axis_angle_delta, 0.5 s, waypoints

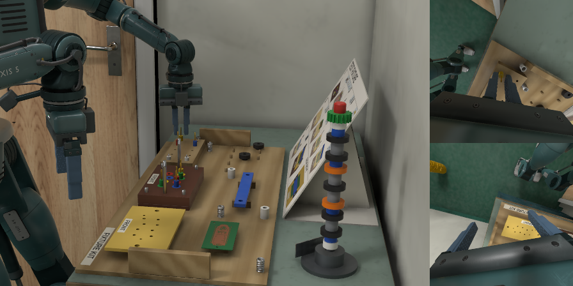R 301 -278 177, -1 0 -100, -50 87 1, 110. L 360 389 61, 0 0 -100, 97 25 0, 16. Base. Camera 669 -1205 557, -13 94 -31, 99 14 1

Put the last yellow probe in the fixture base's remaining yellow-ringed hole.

right position: 0.0 0.0 0.0
left position: 0.0 0.0 -0.3; rotation: 0.30 0.94 0.15 0.2; gripper: 0.0
base: 0.0 0.0 0.0
